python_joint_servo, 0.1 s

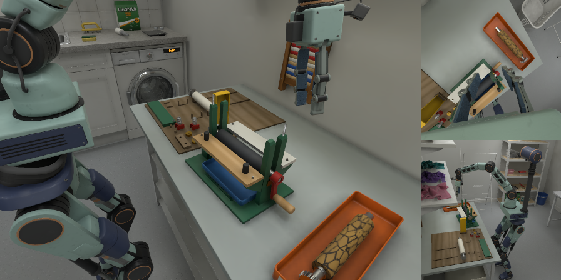R joints 19 37 -15 76 1 60 -9, 550 -326 305, 4 -19 -98, -37 -91 16, 62. Torso joints 396. Base. Camera 121 -639 519, 41 72 -56, 88 -48 1
arm.servo_j([0.325, 0.649, -0.268, 1.325, 0.020, 1.054, -0.163])
arm.gripper.move(0.062)
torso.move(0.396)
base.move(0.000, 0.000, 0.000)

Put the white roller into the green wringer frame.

arm.servo_j([0.227, 0.598, -0.288, 1.385, 0.031, 1.074, 0.021])
